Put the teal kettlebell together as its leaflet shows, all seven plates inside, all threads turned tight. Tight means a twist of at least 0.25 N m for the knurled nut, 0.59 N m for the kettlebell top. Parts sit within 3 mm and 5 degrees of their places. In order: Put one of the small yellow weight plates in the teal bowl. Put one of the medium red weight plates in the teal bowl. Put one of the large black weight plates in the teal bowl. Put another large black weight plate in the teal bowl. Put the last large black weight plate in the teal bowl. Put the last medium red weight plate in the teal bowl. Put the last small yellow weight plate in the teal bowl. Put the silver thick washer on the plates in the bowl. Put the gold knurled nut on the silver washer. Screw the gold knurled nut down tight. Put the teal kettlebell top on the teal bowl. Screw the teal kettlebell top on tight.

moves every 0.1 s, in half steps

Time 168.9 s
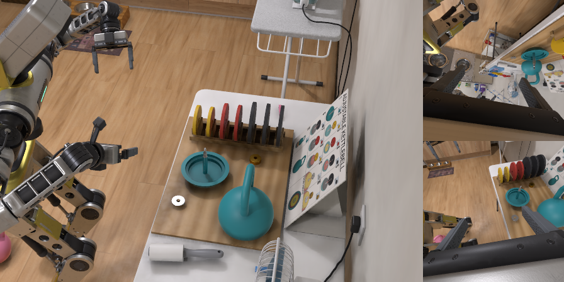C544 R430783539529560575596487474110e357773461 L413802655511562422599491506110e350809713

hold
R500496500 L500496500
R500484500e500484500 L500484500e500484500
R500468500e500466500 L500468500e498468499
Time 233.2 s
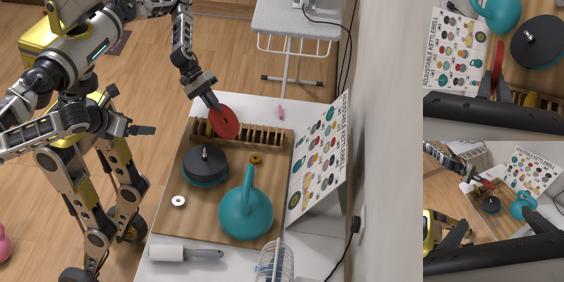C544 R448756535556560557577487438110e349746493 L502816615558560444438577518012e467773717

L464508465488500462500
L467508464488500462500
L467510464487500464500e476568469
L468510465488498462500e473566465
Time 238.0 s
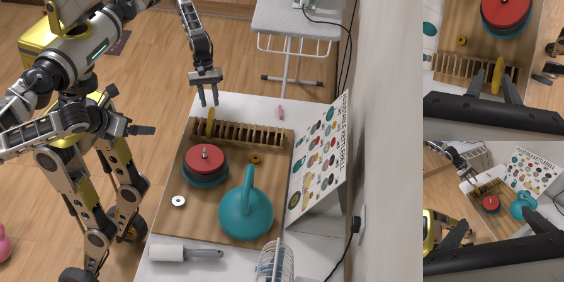C544 R448756535556560557577487438110e349746493 L497828640514589458406525521036e462757726

L506508535508496536500
L503506529507496529500
L502504522507498522500
L502504510502500513500
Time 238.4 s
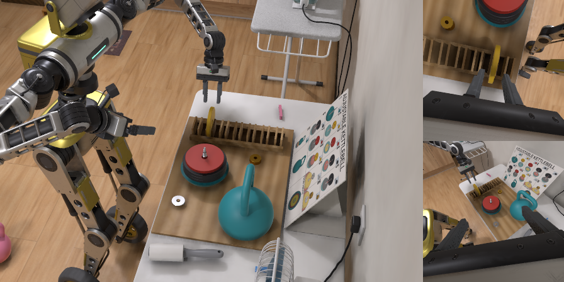C544 R448756535556560557577487438110e349746493 L498830646494593463402502520036e463758725

L501502503
hold
hold
L497512496502498501500
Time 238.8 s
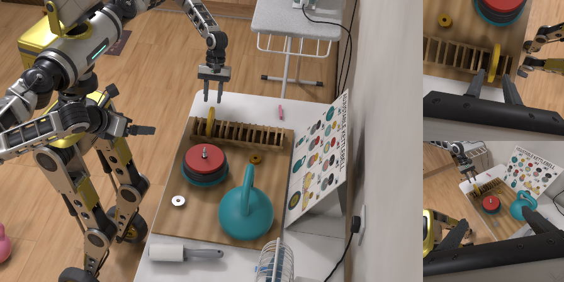C544 R448756535556560557577487438110e349746493 L498830646493592462402500520036e464758724

L497526492
L498534487503500499500
L499536486
L498532487
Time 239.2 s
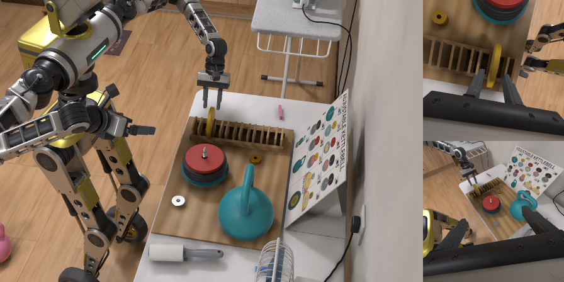C544 R448756535556560557577487438110e349746493 L498837644493593464402500519036e466762722

L496526491
L498514495
hold
hold
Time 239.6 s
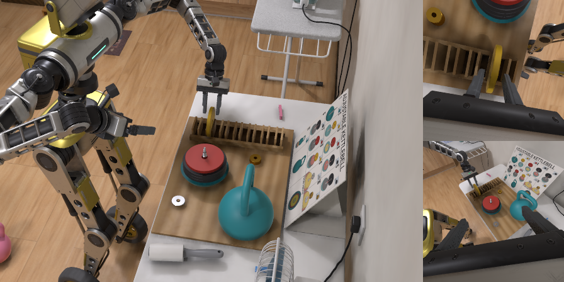C544 R448756535556560557577487438110e349746493 L497840643493593464402500519036e466765721

L500500500500498500464
hold
hold
hold
L499496502
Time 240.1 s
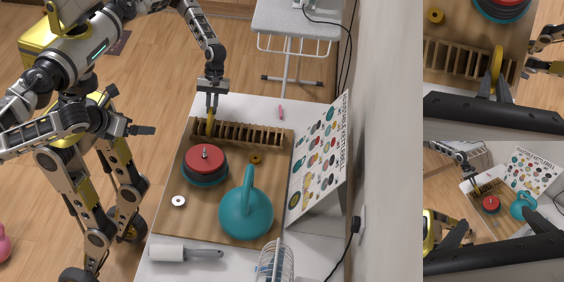C544 R448756535556560557577487438110e349746493 L497840643493593464402500519012e466764721

L499478502
L500452500
L500418496498502499500
L500404491497502494500
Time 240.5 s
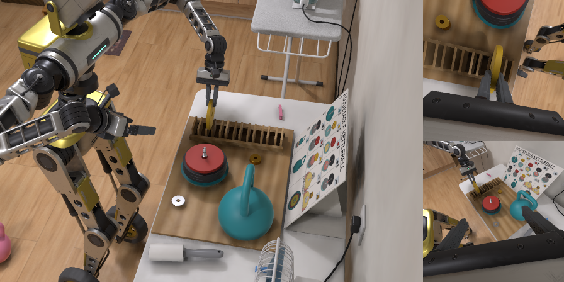C544 R448756535556560557577487438110e349746493 L497829643494593465402501519012e466761722

L501414480491502482500
L503438468490504472500
L502462462490506468500
L503478461489506465500
